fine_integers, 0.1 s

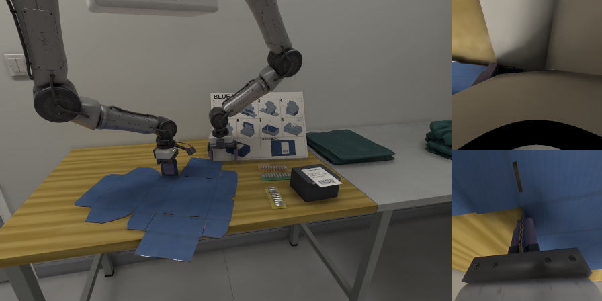R -102 27 27, 0 3 -100, 77 -63 -2, 2. L -97 266 31, 0 13 -99, 61 79 10, 94. Base. Camera 739 -236 480, -78 48 -40, 52 85 -1
-10179,2724,2674,-28146,-13297,-194,215,-9690,26596,3059,-9904,-29298,-1906,9400,0,0,0

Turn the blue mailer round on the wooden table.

-10101,456,1973,-28908,-13321,246,0,-9781,28665,2658,-9620,-29175,-1896,9400,-7,-13,2
